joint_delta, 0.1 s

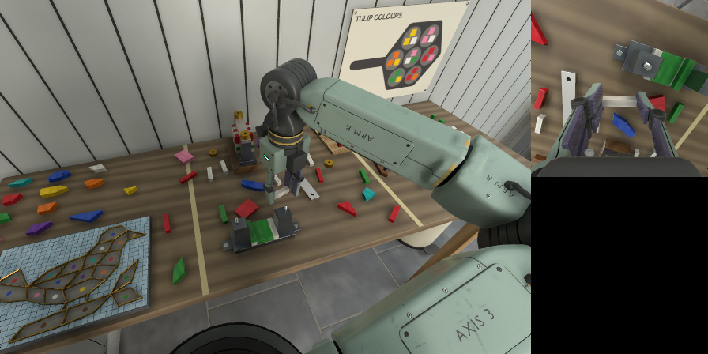R joints 89 102 -73 122 -71 98 18, 573 -169 74, 1 0 -100, -30 95 0, 49. Torso joints 616. Base. Camera 234 -24 487, 67 -21 -71, -30 -95 0

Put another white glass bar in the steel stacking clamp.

R501541551481561524414494 B500500500
